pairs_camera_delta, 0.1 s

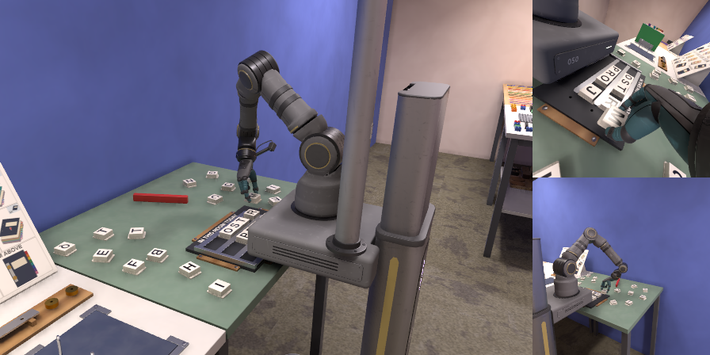R -43 58 1337, 28 94 19, -45 31 -84, 20, tips 13 17 104, 13 61 106, 6 37 57. Base. Camera 587, 3 -93 -35

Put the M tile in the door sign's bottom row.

position x=-2 y=+0 z=+1 rotation rx=-0.1 ry=+0.1 rz=-0.2 grip=-15 thumb thumb_x=+0 thumb_y=+11 thumb_z=-2 index index_x=+1 index_y=-10 index_z=-3 middle middle_x=+0 middle_y=+0 middle_z=-2 | base forward=-10 left=+0 turn_left=+0.0
